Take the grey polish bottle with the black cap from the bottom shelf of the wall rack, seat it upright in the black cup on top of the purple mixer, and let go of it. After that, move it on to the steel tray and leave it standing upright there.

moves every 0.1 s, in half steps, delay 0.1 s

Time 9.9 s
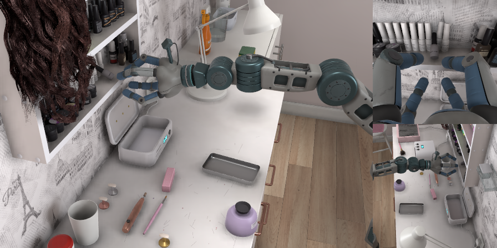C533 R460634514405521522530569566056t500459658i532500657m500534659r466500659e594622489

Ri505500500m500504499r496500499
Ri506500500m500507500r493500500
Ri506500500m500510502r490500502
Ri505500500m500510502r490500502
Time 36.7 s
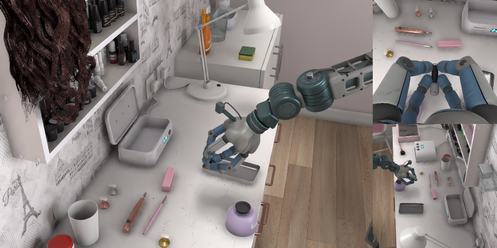C533 R518675478432572509560549563018t500482657i519500657m500519657r480500657e629602484

R525482478502480530500
R525482478500482529500
R525484476500482531500
R528484474500480531500
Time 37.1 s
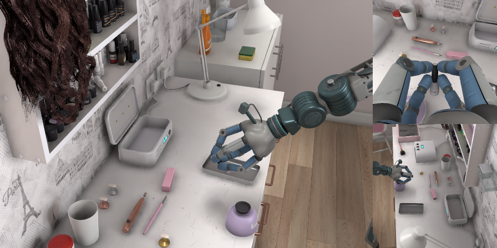C533 R524670473416555499538560571018t500482657i519500657m500519657r480500657e640600487

R528484474498480531500
R528486472496480530500e526504509
R529488471496480530500e521508508
R531490469496482530500
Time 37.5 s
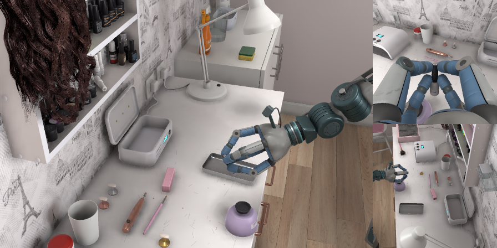C533 R530667466407534485513567573018t500482657i519500657m500519657r480500657e646600489

R532496465494482529500
R533504463494480529500
R531520469492480529500
R526536474491482526500
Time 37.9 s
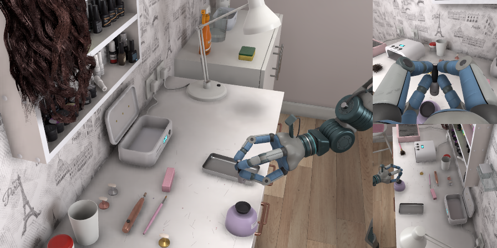C533 R537667458405512471487570570018t500482657i519500657m500519657r480500657e643603489

R514546485492488521500
R505552495496492515500m501490496r507500497
R501546498m501490496
R500536500m501490496
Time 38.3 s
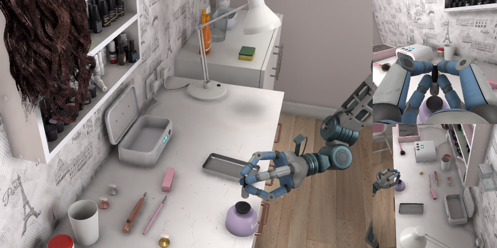C533 R540677457406501465476571567018t500482657i519500657m500519657r480500657e631618493

R499520498m501490495
Rm501490495
Rm501490495
R500500500m501491496
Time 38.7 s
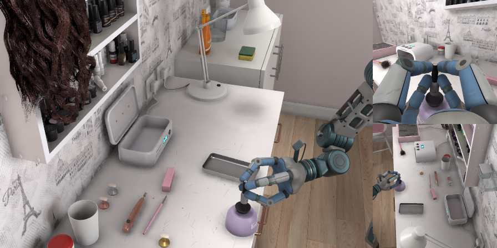C533 R540680456407501464475571566018t500482657i519500657m500519657r480500657e630621494

Rm501491496
R501504498m501491496
R501508498m502491496
R498510499m502491495
R498510499m502491495
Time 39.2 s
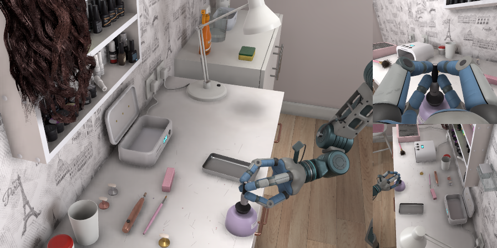C533 R540681456407501464475571566018t500482657i519500657m500519657r480500657e629622494

R500508500m502490495
R500508500m502491496
R500510500m502491496
R499510498m502491496
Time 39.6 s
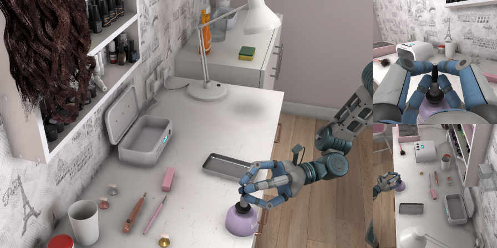C533 R539683456407501464475571566018t500482657i519500657m500519657r480500657e628624494

R501510498m502491496
R500510500i490500495m502491496
R500508500m502491496
R500506500m502491496
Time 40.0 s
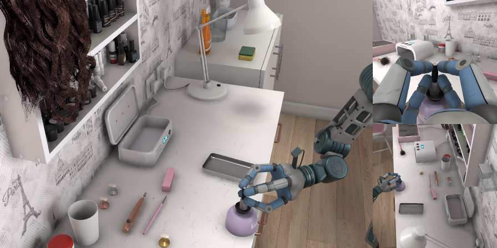C533 R539685456407501464475571566018t500482657i519500657m500519657r480500657e627626494

R500506500m502491496
Rm502491496
R500504500m502491496
Rm502491496r506500497
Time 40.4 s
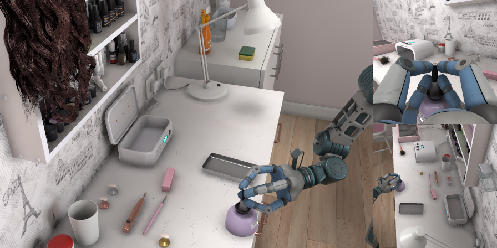C533 R539686456407500464475571566018t500482657i519500657m500519657r480500657e627627494

R500500500m502491496
R500500500500500500500m502491496
Ri491500496m502491496
Rm502491496
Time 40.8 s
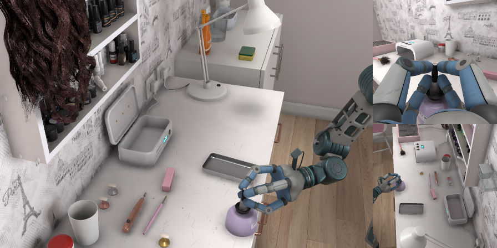C533 R539686456407500464475571566018t500482657i518500657m500519657r480500657e627627494

Rm502491496
Rm502491496r506500498
Rm502491496
Rt500503499i496500498m501496498r503500499
R502500501t500499500i501500500m500501500r500500499
Rt500498500i503500500m500503500r498500500
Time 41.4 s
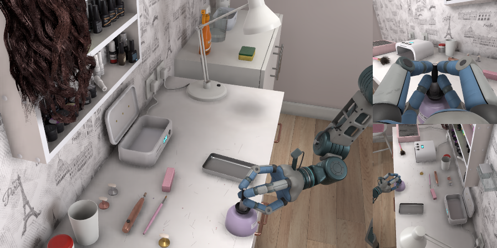C533 R539686456407500464475571566019t500482657i519500657m500520657r480500657e627627494

R502502501t500496500i504500500m500504500r496500500
R503502503t500488500i510500500m500511500r489500500
R507500504t500487500i510500500m500512500r487500500
R511498505501500496500t500492500i507500500m500511500r487500500
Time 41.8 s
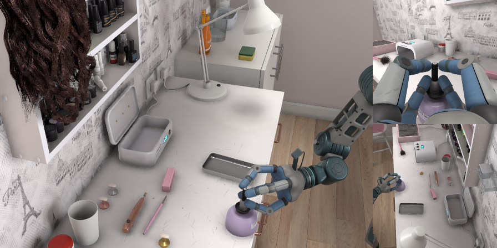C533 R540686456407500464475571566033t500474658i525500657m500526657r474500657e628628495

R517494505503500488500t500498500m500503500r495500500
R521490506506502479500m500499500r501500500
R522486504508502471500r504500500
R520484501511502468500e555396472
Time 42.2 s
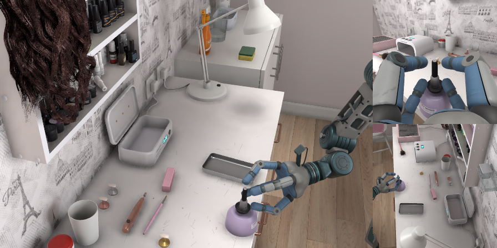C533 R544685457407512465483571569044t500469658i530500657m500532657r467500657e631612493

R517480505511504466500e583418477
R514476510511508466500e593444486
R506478510512508464500
R499476502512506464500
